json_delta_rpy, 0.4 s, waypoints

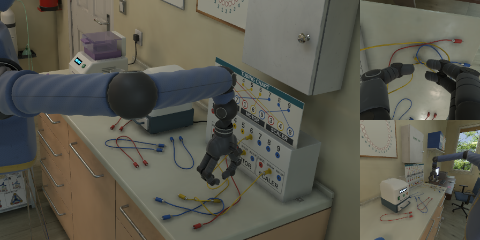R 733 -477 1008, 1 0 -100, -97 -25 -1, 24, tips 0 -24 159, 15 23 160, -15 22 160. Base. Camera 79 -1747 1909, 33 84 -44, 94 -34 5

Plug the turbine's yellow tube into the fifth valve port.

{"arm": {"position": {"x": -107.1, "y": 89.8, "z": -49.2}, "rotation": {"roll": 0.0, "pitch": 0.6, "yaw": 16.1}, "thumb": {"thumb_x": 0.0, "thumb_y": -0.6, "thumb_z": -0.6}, "index": {"index_x": 0.0, "index_y": 0.7, "index_z": 0.1}, "middle": {"middle_x": 0.0, "middle_y": -0.1, "middle_z": 0.1}}}
